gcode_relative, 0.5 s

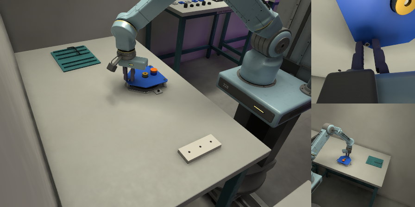R 588 -205 49, 0 1 -100, -69 73 1, 17. Base. Camera 924 502 543, -44 -65 -62, -85 52 6

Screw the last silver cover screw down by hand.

G91 G1 X1.9 Y8.7 Z0.6 A0.0 B-0.2 C63.9 S16.5
